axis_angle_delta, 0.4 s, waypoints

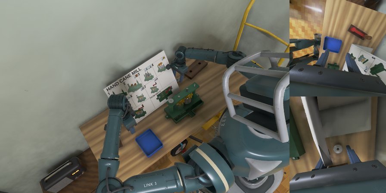R 608 -144 38, -1 14 -99, 100 8 0, 53. L 399 330 256, 0 0 -100, 100 3 0, 52. Base. Camera -23 404 1053, 53 -23 -82, -57 -81 -14

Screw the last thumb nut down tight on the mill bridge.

right position: 0.1 0.0 -2.0; rotation: 0.88 -0.40 0.25 0.3
left position: 0.0 0.0 0.0
